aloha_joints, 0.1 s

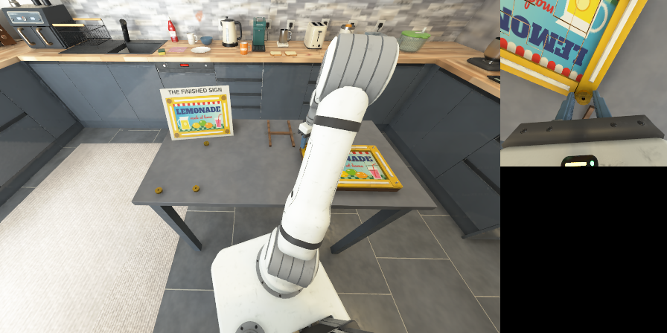R joints 36 25 104 0 51 133, 475 -307 57, 0 0 -100, -20 98 0, 34. Torso joints 448. Base. Head -18 50. Camera -3 126 595, 61 -20 -77, -31 -95 0
[0.633, 0.441, 1.810, -0.008, 0.892, 2.313, 0.31, 0.448, 0.000, 0.000, 0.000, -0.311, 0.874]

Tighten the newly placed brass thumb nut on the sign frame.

[0.633, 0.439, 1.812, -0.008, 0.887, 1.798, 0.31, 0.448, 0.000, 0.000, 0.000, -0.310, 0.874]
